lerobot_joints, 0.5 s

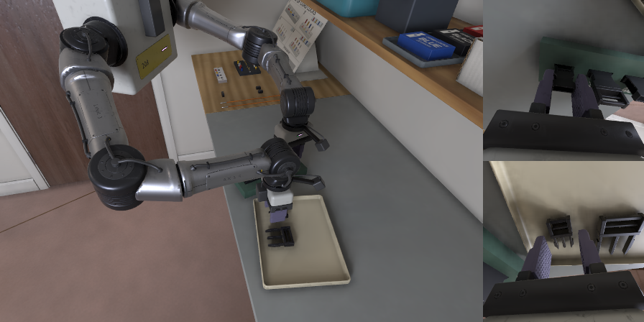R joints 63 49 -73 89 73 -86 10, 558 -321 29, 0 0 -100, 47 -88 0, 41. L joints 76 -10 -86 54 75 -87 18, 564 -138 69, 0 0 -100, -72 -70 0, 28. Torso joints 271. Camera 633 -827 642, -23 72 -66, 96 29 -2
{"right_j1.pos": 63.3, "right_j2.pos": 49.0, "right_j3.pos": -73.4, "right_j4.pos": 88.7, "right_j5.pos": 73.1, "right_j6.pos": -85.5, "right_j7.pos": 9.6, "right_grip.pos": 44, "left_j1.pos": 76.3, "left_j2.pos": -9.9, "left_j3.pos": -85.8, "left_j4.pos": 54.2, "left_j5.pos": 75.1, "left_j6.pos": -87.5, "left_j7.pos": 18.2, "left_grip.pos": 30, "t1.pos": 271.0}

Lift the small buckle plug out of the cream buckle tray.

{"right_j1.pos": 62.3, "right_j2.pos": 48.6, "right_j3.pos": -73.6, "right_j4.pos": 87.7, "right_j5.pos": 72.4, "right_j6.pos": -84.4, "right_j7.pos": 9.1, "right_grip.pos": 44, "left_j1.pos": 76.2, "left_j2.pos": -10.1, "left_j3.pos": -87.5, "left_j4.pos": 53.4, "left_j5.pos": 76.0, "left_j6.pos": -85.9, "left_j7.pos": 17.9, "left_grip.pos": 19, "t1.pos": 272.0}
